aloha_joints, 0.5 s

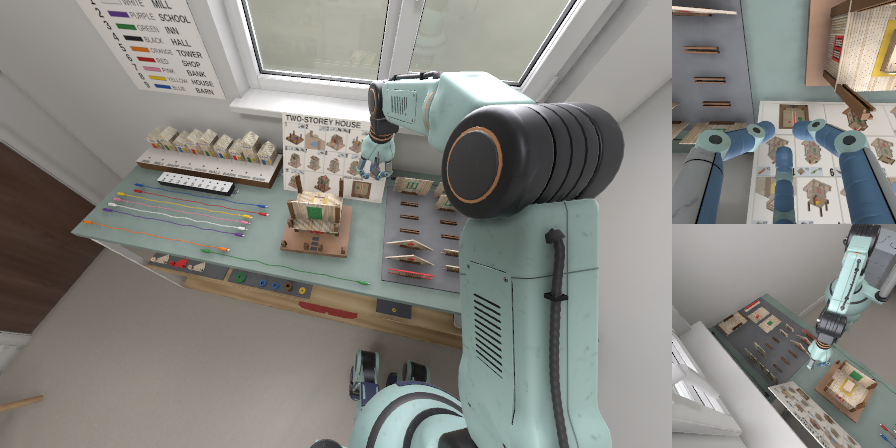R joints -21 35 71 -6 58 -39, 577 219 969, 12 2 -99, 45 89 7, 22, tips 0 -19 147, 16 9 147, -16 10 147. Torso joints 244. Base. Camera 43 224 1478, 53 11 -84, 21 -98 0
[-0.373, 0.617, 1.237, -0.103, 1.018, -0.686, 0.15, 0.000, -0.019, 0.147, 0.016, 0.009, 0.147, -0.016, 0.010, 0.147, 0.244, 0.000, 0.000, 0.000]

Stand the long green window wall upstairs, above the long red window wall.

[-0.179, 0.758, 0.981, -0.065, 1.056, -0.892, 0.15, 0.000, -0.019, 0.147, 0.016, 0.009, 0.147, -0.016, 0.010, 0.147, 0.244, 0.000, 0.000, 0.000]
